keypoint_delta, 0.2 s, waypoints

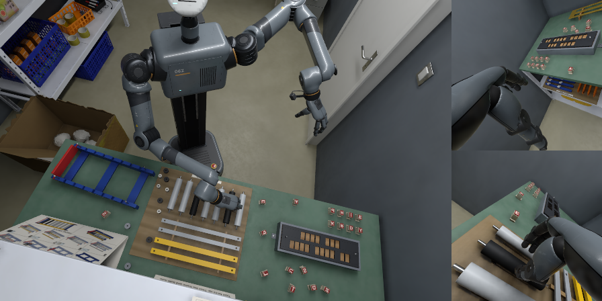R 125 1105 241, 11 99 -2, 97 -12 -21, 35, tips 17 21 123, 26 72 125, 6 73 124, -13 40 66. L 452 854 556, 0 100 0, -69 0 72, 96, tips 17 13 122, 29 -106 123, 6 -107 125, -18 -107 121. Base. Camera 1178, 8 90 43, 100 -9 0

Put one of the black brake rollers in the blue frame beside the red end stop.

R499510495505499499496500501t499500500i500500500m500499500r500500499 L500500500 B500500500
